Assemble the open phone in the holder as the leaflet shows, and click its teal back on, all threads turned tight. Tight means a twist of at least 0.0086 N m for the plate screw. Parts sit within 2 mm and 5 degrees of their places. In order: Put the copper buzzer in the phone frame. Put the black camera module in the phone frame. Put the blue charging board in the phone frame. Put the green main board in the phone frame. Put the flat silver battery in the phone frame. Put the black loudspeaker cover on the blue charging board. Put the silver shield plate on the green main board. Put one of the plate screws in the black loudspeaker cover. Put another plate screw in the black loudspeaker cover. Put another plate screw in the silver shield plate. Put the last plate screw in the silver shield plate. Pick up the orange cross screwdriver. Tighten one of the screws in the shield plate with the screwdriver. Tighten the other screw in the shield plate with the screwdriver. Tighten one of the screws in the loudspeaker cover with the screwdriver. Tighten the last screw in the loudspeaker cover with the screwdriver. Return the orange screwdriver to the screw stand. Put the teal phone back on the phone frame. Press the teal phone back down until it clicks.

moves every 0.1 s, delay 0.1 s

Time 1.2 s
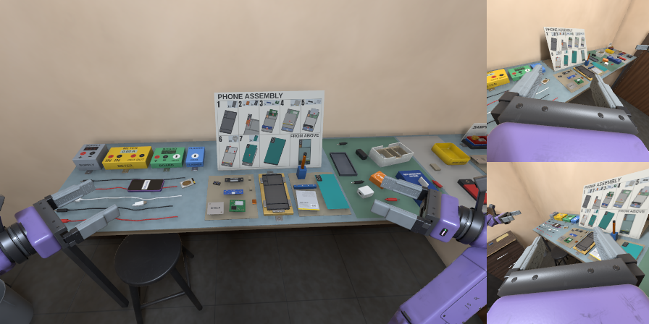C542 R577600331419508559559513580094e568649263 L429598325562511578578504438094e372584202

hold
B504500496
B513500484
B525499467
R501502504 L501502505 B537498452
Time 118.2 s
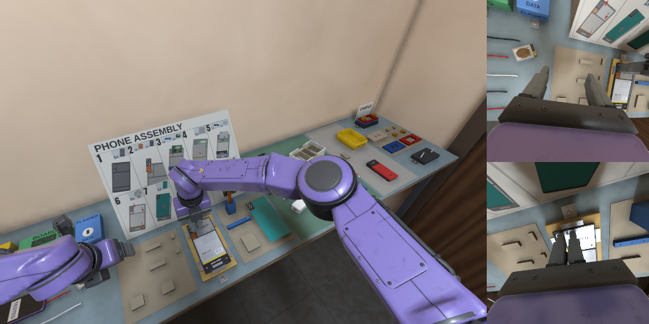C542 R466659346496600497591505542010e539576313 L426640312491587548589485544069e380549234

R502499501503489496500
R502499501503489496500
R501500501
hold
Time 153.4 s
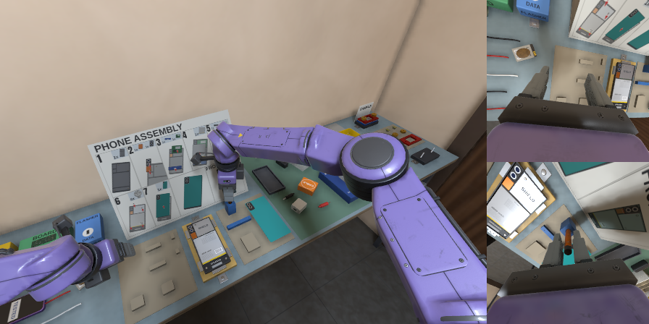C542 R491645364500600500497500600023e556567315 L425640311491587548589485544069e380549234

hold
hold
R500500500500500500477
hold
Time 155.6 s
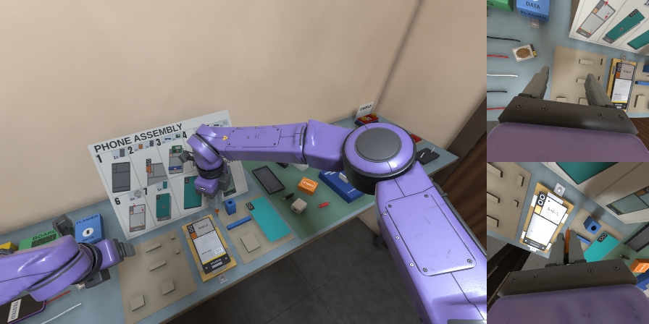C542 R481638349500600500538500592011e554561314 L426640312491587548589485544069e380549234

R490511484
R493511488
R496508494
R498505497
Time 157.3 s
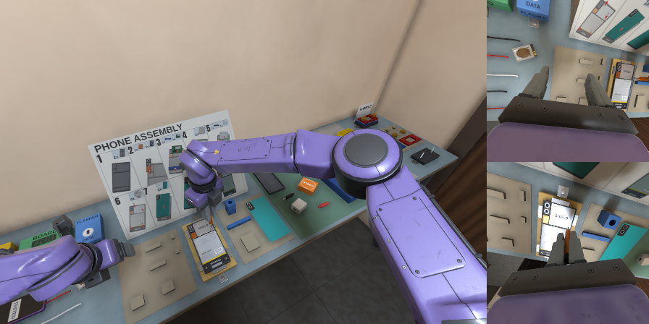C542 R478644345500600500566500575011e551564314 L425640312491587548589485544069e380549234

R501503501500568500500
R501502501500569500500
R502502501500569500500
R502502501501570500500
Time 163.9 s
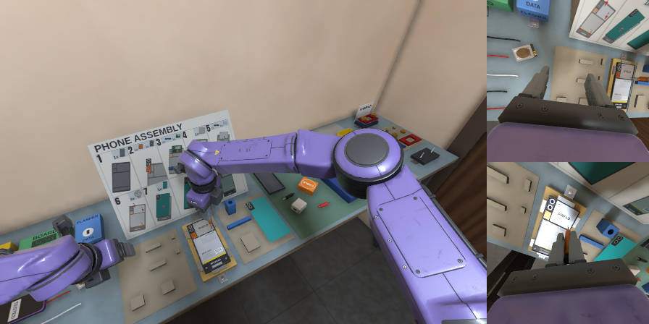C542 R478644345500600500550500587011e552564314 L425640312491587548589485544069e380549234

R502502501500572500500e499499500
R502502501500572500500
R502502500500572500500
R502502500500572500500
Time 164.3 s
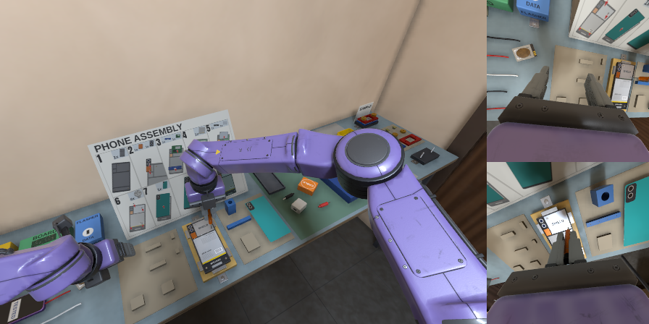C542 R478644346500600500597500524011e552564314 L425640312491587548589485544069e380549234

R502502500500572500500
R502502499500572500500
R501502499500573500500
R501502499500573500500
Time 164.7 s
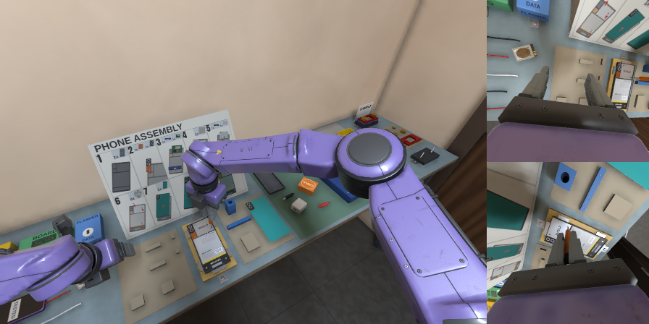C542 R479644345500600500584500446011e553564314 L425640312491587548589485544069e380549234

R501502499499572500500
R501502499499572500500
R500502499499572500500
R500502498500569500500
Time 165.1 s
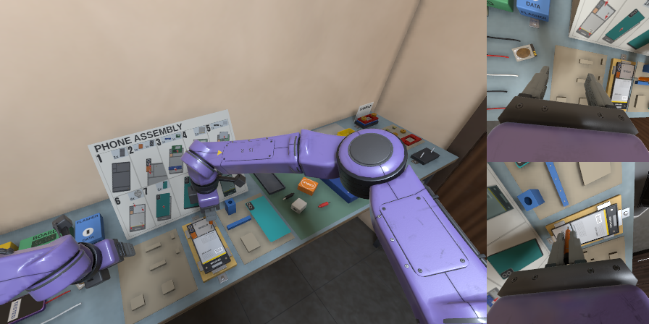C542 R479644345500600500519500402011e553564315 L425640312491587548589485544069e380549234

R500502499500550500500
R500502499500528500500
hold
hold
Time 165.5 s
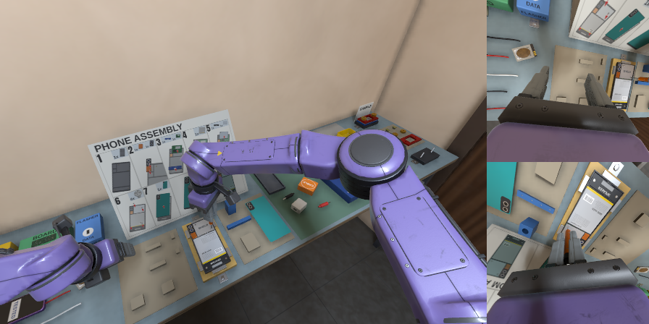C542 R479644345500600500459500409011e553565315 L425640312491587548589485544069e380549234

hold
hold
R500500500
R500498500500497500500
R500498501500478500500
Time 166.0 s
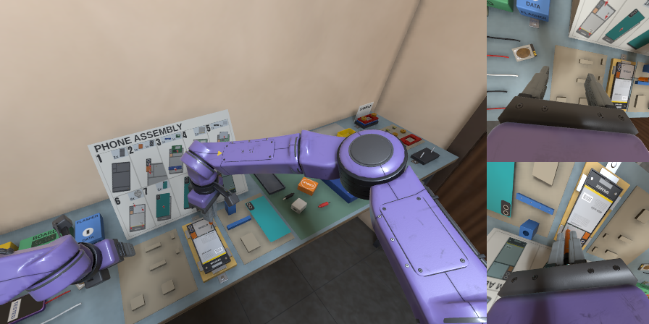C542 R479644345500600500457500410011e553565315 L425640312491587548589485544069e380549234

R501498501500456500500
R501499501500439500500
R500499501500432500500
R500500502500430500500
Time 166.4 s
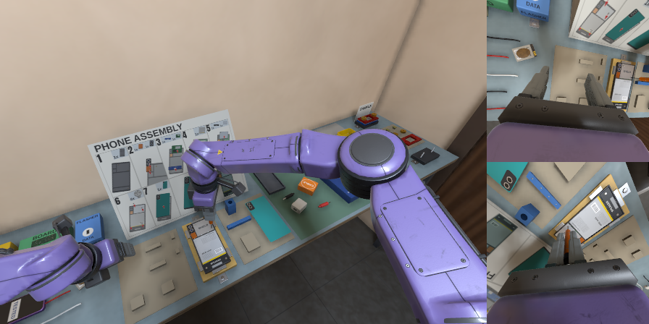C542 R479643345500600500504500400011e554564315 L426640312491587548589485544069e380549234

R499500502500430500500
R499500501500429500500
R499500500500429500500
R499500500500429500500
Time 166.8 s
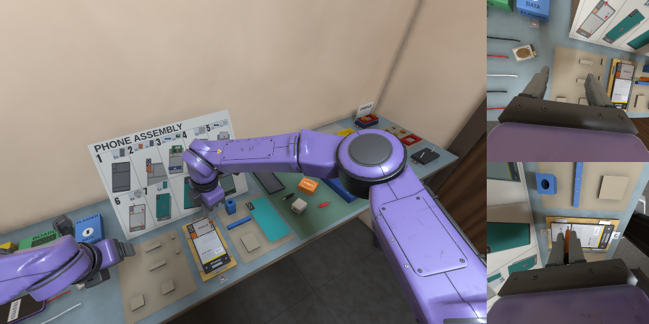C542 R479643345500600500574500433011e553564314 L426640311491587548589485544069e380549234

R499500500500429500500
R498500500500429500500
R498500500500429500500
R498500500500429500500
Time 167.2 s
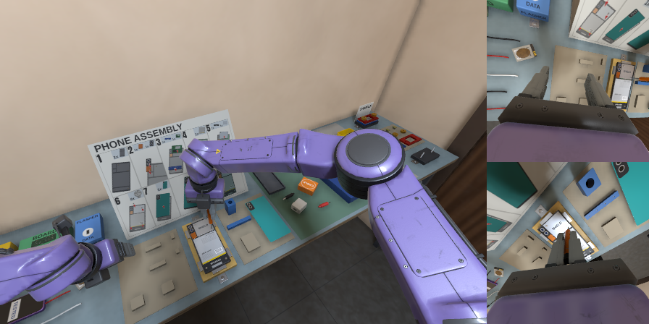C542 R478644345500600500600500508011e552564314 L426640311491587548589485544069e380549234

R499500500500429500500
R499500499500429501500
R500500499500429501500
R500499498500429500500e499496499
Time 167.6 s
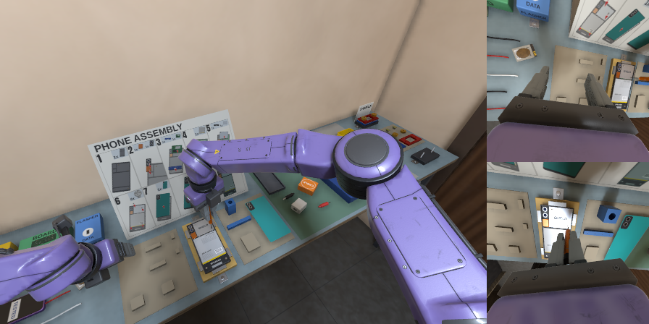C542 R478644345500600500563500578011e552564314 L426640311491587548589485544069e380549234

R500499498500429500500
R500500498500429500500
R500500498500429500500
R500500499500429500500
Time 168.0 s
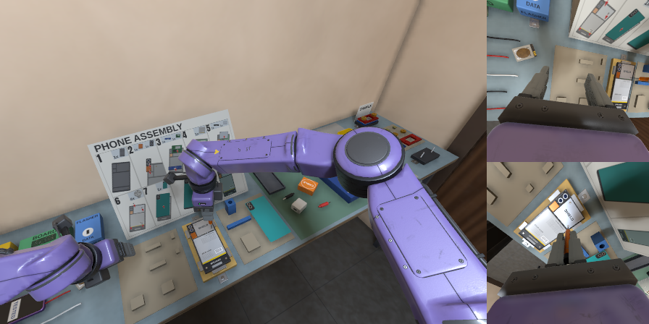C542 R478643345500600500487500599011e552563314 L426640312491587548589485544069e380549234

R501500499500429500500
R501500499500429500500
R501499499500429500500
R501499499500429500500
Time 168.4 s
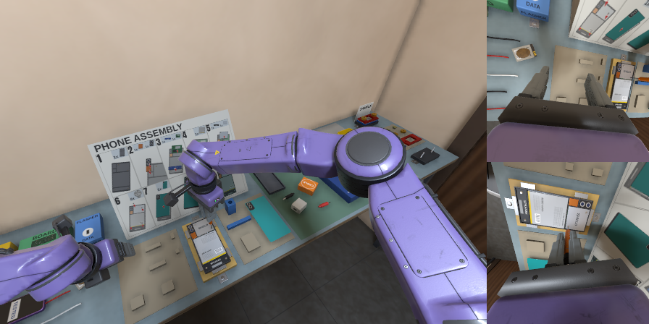C542 R478644344500600500413500550011e552563314 L426640312491587548589485544069e380549234

R502499500500429500500
R502500500500429500500
R502500500500433500500
R501502500500451499500
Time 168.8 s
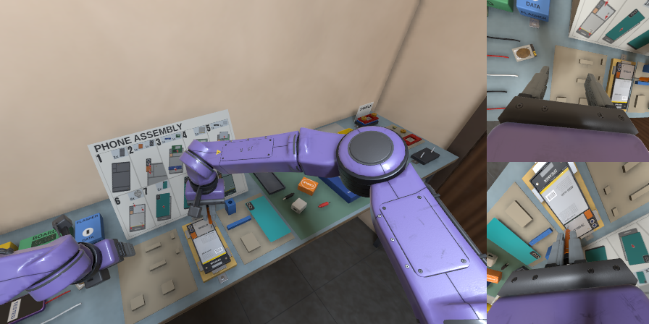C542 R479643344500600500402500482011e553563314 L426640312491587548589485544069e380549234

R501504500500477499500
R500504500500512500500
R499502500500542500500
R499502500500561500500
